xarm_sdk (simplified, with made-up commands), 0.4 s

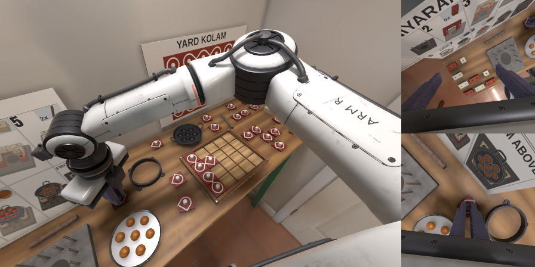R 380 152 24, 7 12 -99, 88 -48 0, 10. L 276 430 238, 0 0 -100, 0 -100 0, 128. Base. Head -16 45. Camera 148 -22 450, 68 -19 -71, -27 -96 0
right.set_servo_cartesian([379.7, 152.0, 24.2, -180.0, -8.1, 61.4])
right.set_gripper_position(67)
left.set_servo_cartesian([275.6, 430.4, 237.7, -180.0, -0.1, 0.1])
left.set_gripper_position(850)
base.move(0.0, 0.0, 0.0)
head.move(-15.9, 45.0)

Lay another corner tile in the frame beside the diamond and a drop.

right.set_servo_cartesian([383.3, 141.1, 51.7, -180.0, -8.1, 53.1])
right.set_gripper_position(3)
left.set_servo_cartesian([275.5, 430.4, 237.7, -180.0, -0.1, 0.1])
